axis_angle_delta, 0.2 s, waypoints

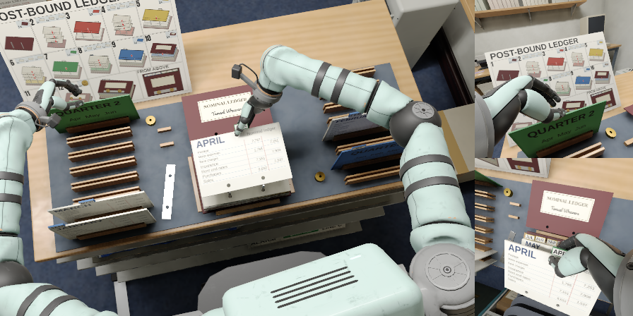R 445 -4 137, -69 60 -41, 43 -12 -90, 0, tips 16 46 96, 18 56 106, 4 54 106. L 598 336 173, 13 -61 -78, -99 -8 -11, 13, tips 13 -26 104, 18 -52 105, 4 -53 105. Base. Camera 57 90 1132, 32 -8 -95, -21 -98 1

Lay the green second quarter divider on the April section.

right position: -0.8 0.1 -0.5; rotation: 0.29 0.95 0.11 0.1; thumb: 0.1 1.1 -0.8; index: 0.0 -0.8 -0.2; middle: 0.1 -0.6 -0.2
left position: 0.0 0.0 0.0; rotation: -0.99 -0.12 -0.01 0.1; thumb: 0.0 0.0 0.0; index: 0.0 0.0 0.0; middle: 0.0 0.0 0.0
base: 0.0 0.0 0.0
